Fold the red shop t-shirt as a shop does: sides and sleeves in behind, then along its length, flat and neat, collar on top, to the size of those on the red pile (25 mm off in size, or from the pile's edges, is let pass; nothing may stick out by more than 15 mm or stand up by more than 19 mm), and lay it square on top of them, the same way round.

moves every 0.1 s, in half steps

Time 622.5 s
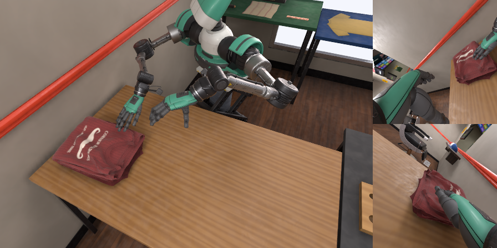C548 R440714453494599492443490418028t555604574i526640601m504653602r482645597l460621588e442678561 L488649390471592474595530499096t515512623i521394624m504394625r487393622l472396602e593652426

R501532502
R501532502
R501526502
R501522502
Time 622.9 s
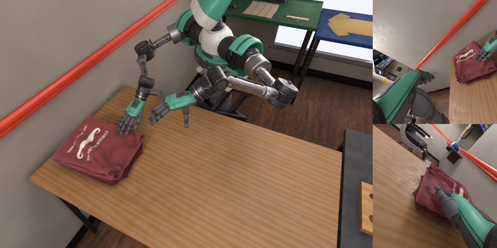C548 R440720453494599492443490418028t555604574i526640601m504653602r482645597l460621588e443681562 L488649390471592474595530499096t515512623i521394624m504394625r487393622l472396602e593652426

R501514502
hold
hold
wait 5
Rl500499500
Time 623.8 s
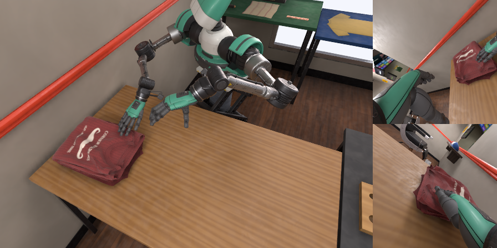C548 R440721453494599492443490418028t555604574i526640601m504653602r482645597l460621588e443682562 L488649390471592474595530499096t515512623i521394624m504394625r487393622l472396602e593652426

R500500500
R500504500
R500508500l499504495
R500510500
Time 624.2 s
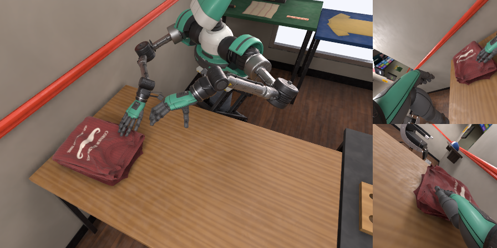C548 R440723453494599492443490418028t555604574i526640601m504653602r482645597l461619590e443683562 L488649390471592474595530499096t515512623i521394624m504394625r487393622l472396602e593652426

R500508500
R501508502e498496501
R501510502
R500508500
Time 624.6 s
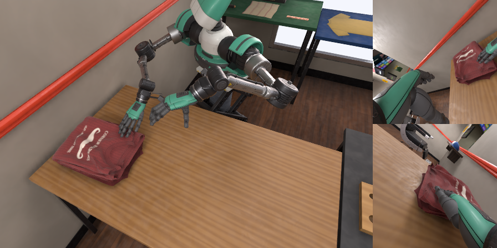C548 R440725453494599492443490418028t555604574i526640601m504653602r482645597l460621588e443682562 L488649390471592474595530499096t515512623i521394624m504394625r487393622l472396602e593652426

R500508500
R500508500
R501510502
R501510502l500502497
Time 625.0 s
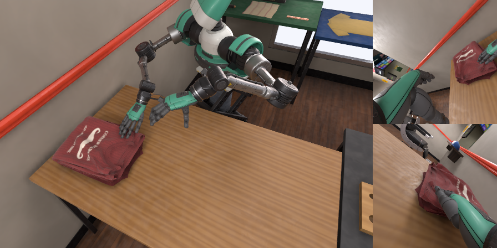C548 R440727453494599492443490418028t555604574i526640601m504653602r482645597l460621588e443683562 L488649390471592474595530499096t515512623i521394624m504394625r487393622l472396602e594652426

R500510500
R500508500
R500508500
hold
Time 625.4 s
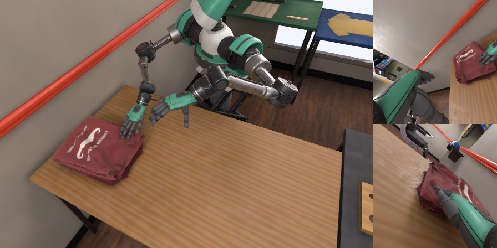C548 R439728453494599492443490418028t555604574i526641601m504654601r482645597l461620588e444684562 L488649390471592474595530499096t515512623i521394624m504394625r487393622l472396602e594652426

hold
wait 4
R501502502
R501506502
R500508500
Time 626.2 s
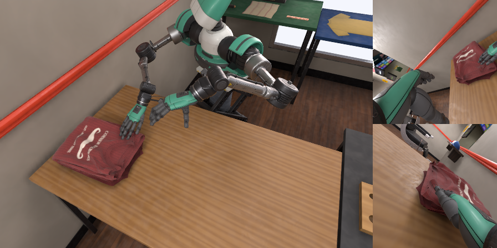C548 R440729453494599491443490418029t555604574i526641601m504654601r482645597l461621588e444685562 L488649390471592474595530499096t515512623i521394624m504394625r487393622l472396602e594652426

R500508500
R500508500m500499501l499502496
R500508500l499503496
Ri501503496m500499502l499503495
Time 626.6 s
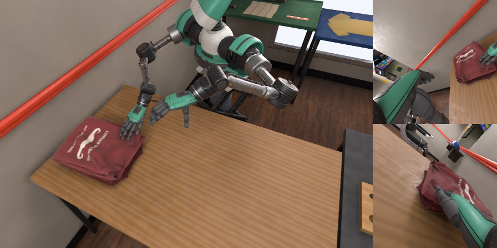C548 R439730453494599491443489418029t555604574i526641600m504654601r482645597l461621587e444685562 L488649390471592474595530499096t515512623i521394624m504394625r487393622l472396602e594652426

Ri501503495l499503495
Ri500501498r500499502l499501497
Ri500501497m501498502l499501497
Ri500502496l499501496
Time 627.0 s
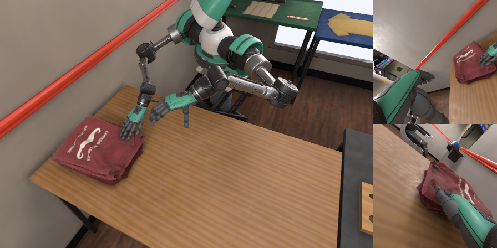C548 R439730453494599491443489418029t555604574i526641600m504654601r482645597l460622587e444685562 L488649390471592474595530499096t515512623i521394624m504394625r487393622l472396602e594652426

Ri501505491m501498502r501499502
Ri501503494l500502495
Ri500501499l500500501
Ri500498504m501497503
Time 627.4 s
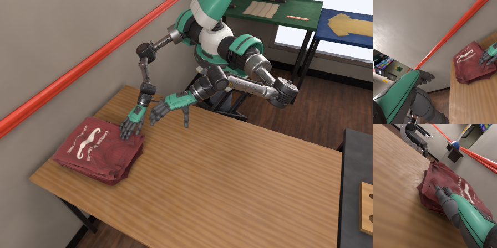C548 R439730453494599491443489418031t555604574i527645594m504654601r483645598l460624583e444685562 L488649390471592474595530499096t515512623i521394624m504394625r487393622l472396602e593652426

R504502499r500499501
R507502500i500499501
R508502502r500500499
R508502502m500499501
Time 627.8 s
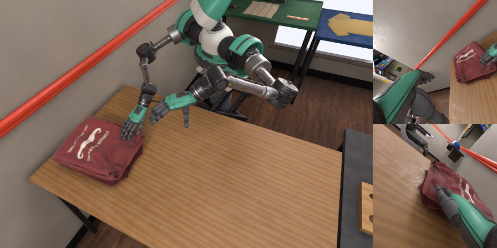C548 R441731453494599491443489418029t555604574i527643597m505652603r482645598l460623585e444686562 L488649390471592474595530499096t515512623i521394624m504394625r487393622l472396602e593652426

R508502502
R508502502
R508502502m500499501
R507500500
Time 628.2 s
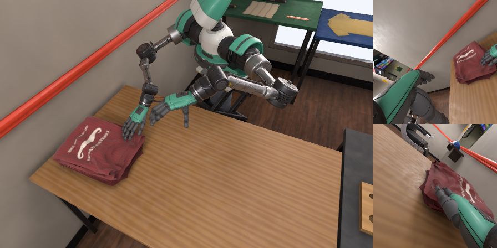C548 R442731454494599491443490418029t555604574i527643596m504653602r482645597l460623585e444686562 L488649390471592474595530499096t515512623i521394624m504394625r487393622l472396602e593652426

R507500500
R507500500m501499501
R510502501r500499501
R510502501m501500501
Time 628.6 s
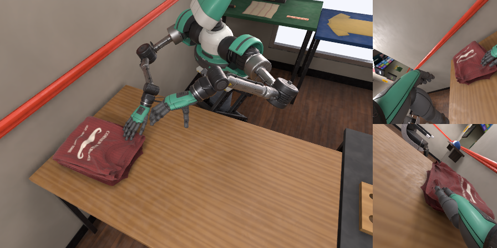C548 R444731454494599491443490418029t555604574i527643596m504653602r482645597l460623585e445686562 L488649390471592474595530499096t515512623i521394624m504394625r487393622l472396602e594652426

R508500502
R507500500
hold
Rr500500501
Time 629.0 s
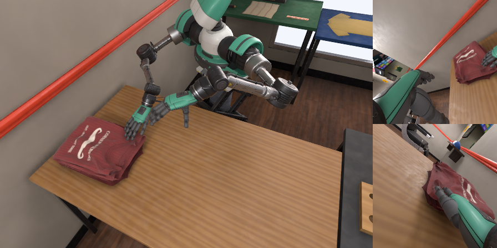C548 R445731454494599491443490418030t555604574i527643596m504654602r482645597l460623585e445687562 L488649390471592474595530499096t515512623i521394624m504394625r487393622l472396602e593652426

hold
hold
hold
Rm500498501
hold
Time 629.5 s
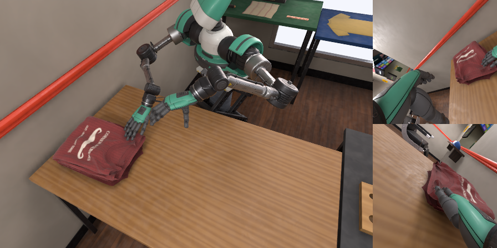C548 R445731454494599491443490418029t555604574i527643596m504653602r482645598l460623585e445687562 L488649390471592474595530499096t515512623i521394624m504394625r487393622l472396602e594652426

R503500501
hold
hold
Rr501499500
hold
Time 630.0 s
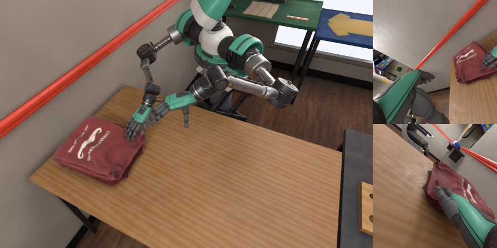C548 R445731454494599491443490418029t555604574i527643596m504653602r482645598l460623585e445687562 L488649390471592474595530499096t515512623i521394624m504394625r487393622l472396602e594652426

hold
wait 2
Rm500500501
Rr499500500
hold
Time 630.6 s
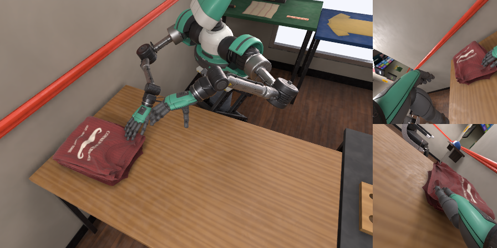C548 R445731454494599491443490418030t555604574i527643596m504654602r483644597l460623585e445687562 L488649390471592474595530499096t515512623i521394624m504394625r487393622l472396602e594652426

Rm501499501
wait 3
Rr500500501
hold
hold
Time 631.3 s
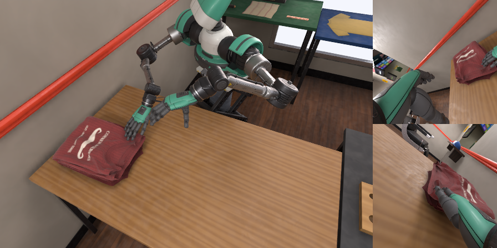C548 R445731454494599491443490418030t555604574i527643596m504653602r482645597l460623585e445687562 L488649390471592474595530499096t515512623i521394624m504394625r487393622l472396602e594652426

hold
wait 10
Rr500499500
Rm500499501
hold
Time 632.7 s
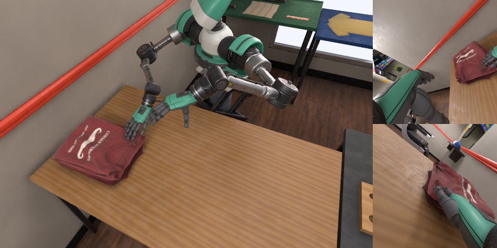C548 R445731454494599491443490418029t555604574i527643596m504653602r482644597l460623585e445687562 L488649390471592474595530499096t515512623i521394624m504394625r487393622l472396602e594652426

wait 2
Rm500500501
hold
Rr500501500
Rm500500499
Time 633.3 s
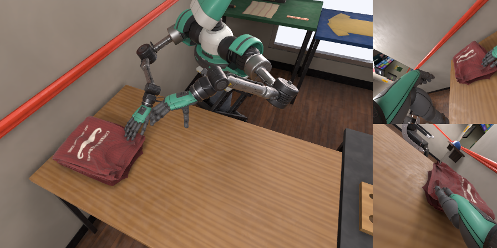C548 R445731454494599491443490418030t555604574i527643596m504654602r482645597l460623585e445687562 L488649390471592474595530499096t515512623i521394624m504394625r487393622l472396602e594652426

Rm501501498r500500501
Rr500499501
R500502500m501501498
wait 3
Rm500503495
Rm500503495
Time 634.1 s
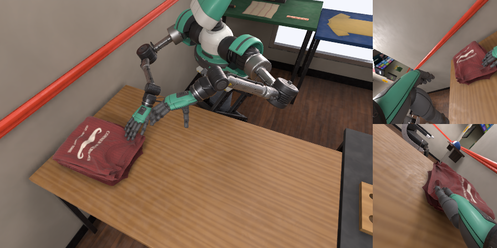C548 R445731454494599491443489418029t555604574i527643596m504653603r482645597l460623585e445687562 L488649390471592474595530499096t515512623i521394624m504394625r487393622l472396602e594652426

Rm500502495
Rm501503494
Rm501503493
Rm500500499
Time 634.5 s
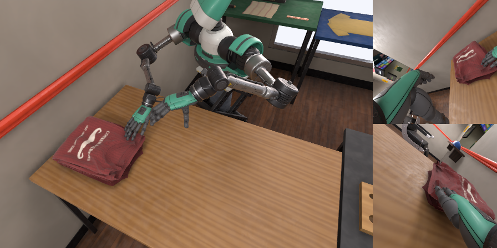C548 R445732454494599491443490418031t555604574i527643596m505656597r482645597l460623585e445687562 L488649390471592474595530499096t515512623i521394624m504394625r487393622l472396602e594652426

Rm500498503
Rm500495508
Rm500498504
hold
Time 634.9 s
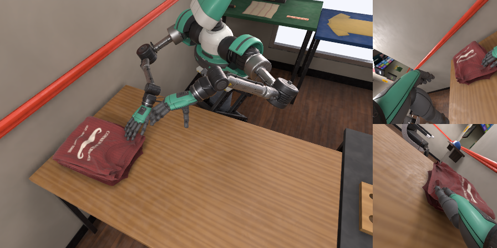C548 R445732454494599491443490418030t555604574i527643596m505654601r482645597l460623585e445687562 L488649390471592474595530499096t515512623i521394624m504394625r487393622l472396602e594652426

Rr501499501
hold
Rm499499501
hold
Rm499499502
hold
Rm500499502
hold
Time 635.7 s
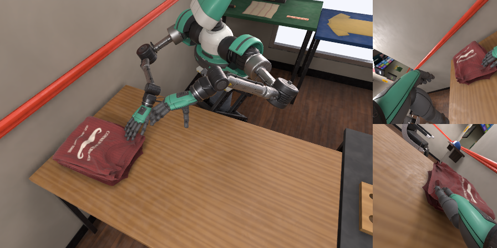C548 R445732454494599491443490418030t555604574i527643596m504654602r483645598l460623585e445687562 L488649390471592474595530499096t515512623i521394624m504394625r487393622l472396602e594652426

Rm500499500
hold
Rr499500500
Rm500499500
hold
Rm500499499
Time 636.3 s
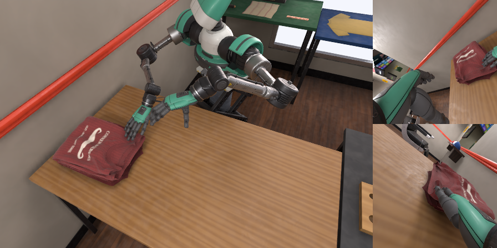C548 R445731454494599491443489418028t555604574i527643596m504651605r482645597l460623585e445687562 L488649390471592474595530499096t515512623i521394624m504394625r487393622l472396602e594652426

Rm500500498
Rm500503493
Rm500500496
Rm500503493
hold
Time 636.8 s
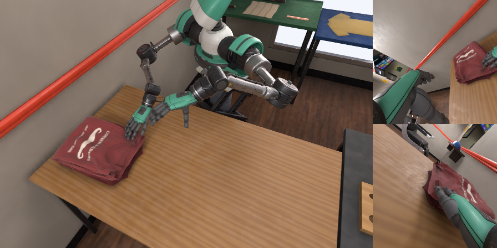C548 R445732454494599491443490418029t555604574i527643596m504653600r482645597l460623585e445687562 L488649390471592474595530499096t515512623i521394624m504394625r487393622l472396602e594652426

Rm500504496r501500500
Rm500502500
hold
R501500502m500498504
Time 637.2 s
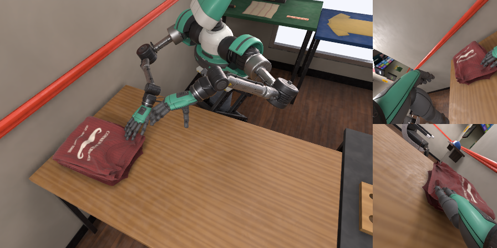C548 R445732454494599492443490418032t555604574i527643596m504657597r482645597l460623585e445687562 L488649390471592474595530499096t515512623i521394624m504394625r487393622l472396602e594652426

R501502502m500496505r500499501
R499504503
R501506504
R503504505m500499502r501499501
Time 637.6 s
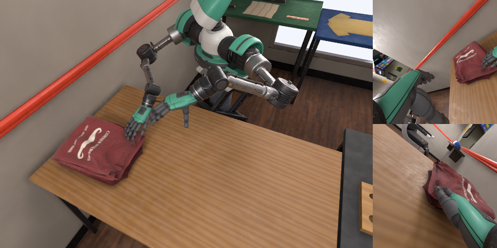C548 R445732454494599491443489418030t555604574i527643596m504654600r482645597l460623585e445687562 L488649390471592474595530499096t515512623i521394624m504394625r487393622l472396602e594652426

hold
R503502505i500500501m500498503r500499502
R503502505r500499502
R506502506m501497503
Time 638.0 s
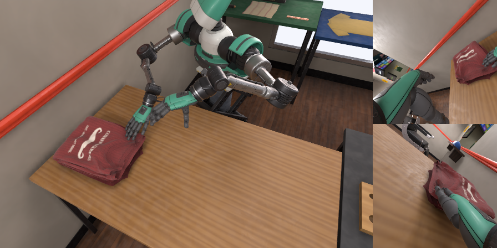C548 R446732455494599491443489418030t555604574i527644596m504655601r483645597l460623585e445687563 L488649390471592474595530499096t515512623i521394624m504394625r487393622l472396602e594652426

hold
R503502505
R503502505
R506502506m500498502r500498501
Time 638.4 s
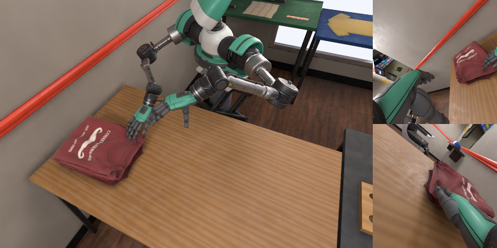C548 R447733456494599491443489418030t555604574i527644597m505654602r483645597l460623585e445688564 L488649390471592474595530499096t515512623i521394624m504394625r487393622l472396602e593652426

R505500504
hold
R501500502
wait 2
Rr499500501
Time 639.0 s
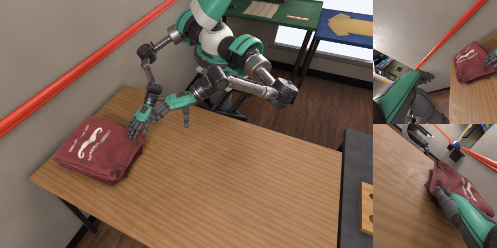C548 R447733456494599491443489418030t555604574i527644597m504653602r483644597l460623585e445688564 L488649390471592474595530499096t515512623i521394624m504394625r487393622l472396602e594652426

hold
R500496500
R502486499m500498503
R502476499r500499501e492484496
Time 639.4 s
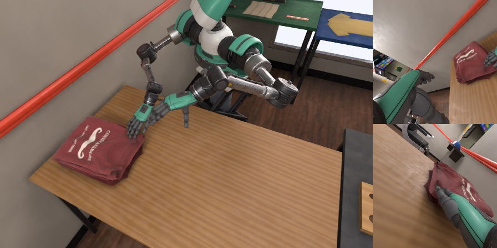C548 R447731456494599491443490418030t555604574i527644597m504653603r482645598l460623585e444687564 L488649390471592474595530499096t515512623i521394624m504394625r487393622l472396602e594652426

R502470499501500497500
R500468500m500499501r500500499
R499466498503500498500m500501498
R498466497
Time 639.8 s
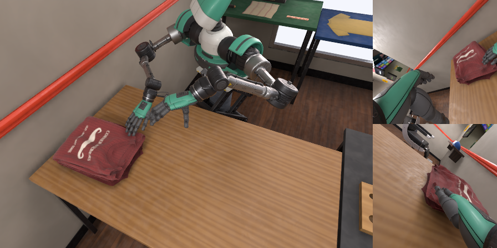C548 R447724456496600493443492418029t555604574i527643597m504652603r482644597l460623585e443684563 L488649390471592474595530499096t515512623i521394624m504394625r487393622l472396602e593652426

R499470496503500498500m500502498
R498472489503500498500
R494470480505500497500
R491472472505500497500
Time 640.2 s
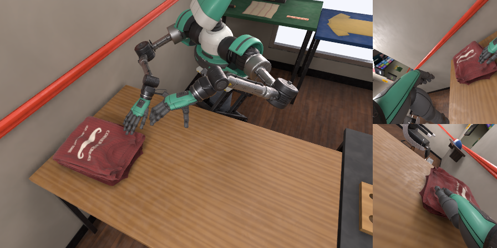C548 R447718453498600496443495418030t555604574i527643597m504654602r482644597l460623585e443681560 L488649390471592474595530499096t515512623i521394624m504394625r487393622l472396602e593652426

R490476463507500496500
R487478458507500496500
R485482455507500496500
R486488457507500496500
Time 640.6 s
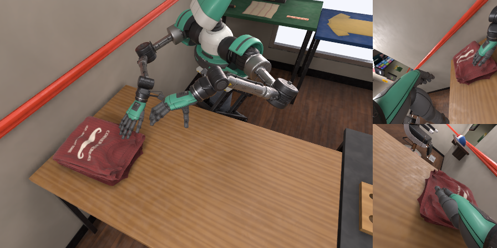C548 R444714444501600501443502418030t555604574i527643597m504654602r482644597l460623585e446677550 L488649390471592474595530499096t515512623i521394624m504394625r487393622l472396602e593652426

R485494459505500497500
R487498463505500497500
R487504466505502497500
R488506467503502498500
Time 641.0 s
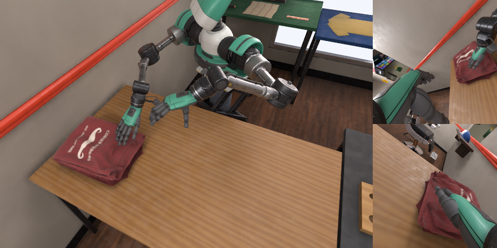C548 R441714437504600505443507418030t555604574i527643597m504654602r482644597l460623585e452674540 L488649390471592474595530499096t515512623i521394624m504394625r487393622l472396602e593652426

R489508469503500498500
R490512471503500498500e529480464
R490514473503500498500e529476464
R491512475502500499500e527476465
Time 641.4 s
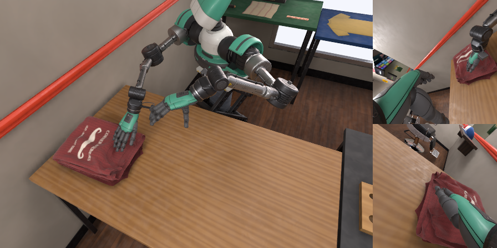C548 R439717431507599508443511418030t555604574i527643597m504654602r482644597l460623585e458670532 L488649390471592474595530499096t515512623i521394624m504394625r487393622l472396602e593652426

R493514478502500499500e530484468
R493510483502500499500e528488474
R494504492
hold
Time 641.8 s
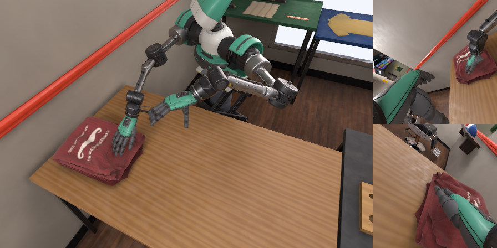C548 R438719428507599510443512418030t555604574i527643597m504654602r482644597l460623585e464667527 L488649390471592474595530499096t515512623i521394624m504394625r487393622l472396602e593652426

hold
hold
hold
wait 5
R502504503
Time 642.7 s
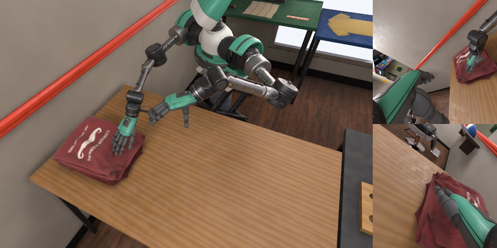C548 R438719428507599509443512418030t555604574i527643597m504654602r482644597l460623585e464667527 L488649390471592474595530499096t515512623i521394624m504394625r487393622l472396602e593652426

R504510509
R505512511e483500514
R502510511
R502510511
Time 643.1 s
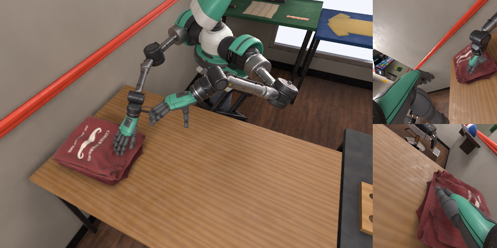C548 R439721429507599509443512418030t555604574i527643597m504654602r482644597l460623585e461668529 L488649390471592474595530499096t515512623i521394624m504394625r487393622l472396602e593652426

R502512511
R502510506
R501508502
R500508500
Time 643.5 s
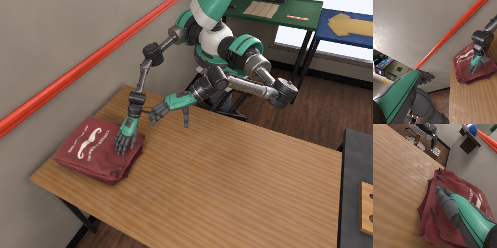C548 R439723431507599509443512419030t555604574i527643597m504654602r482644597l460623585e459669531 L488649390471592474595530499096t515512623i521394624m504394625r487393622l472396602e593652426

R500506500
R501506502
R501508502
R500508500
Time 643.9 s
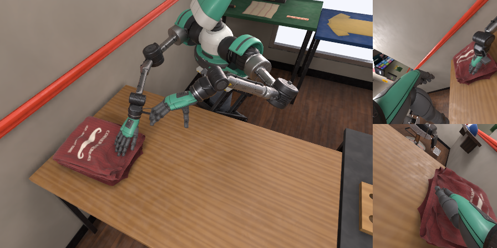C548 R439725431507599509443512418030t555604574i527643597m504654602r482644597l460623585e460670531 L488649390471592474595530499096t515512623i521394624m504394625r487393622l472396602e593652426

R500508500
R500506500
R501506502
R501506502
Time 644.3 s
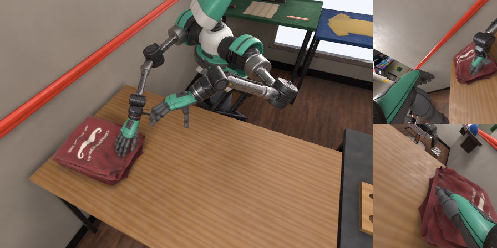C548 R439726431507599509443512418030t555604574i527643597m504654602r482644597l460623585e460671531 L488649390471592474595530499096t515512623i521394624m504394625r487393622l472396602e593652426

R500508500m500499500
hold
hold
Rm500499501
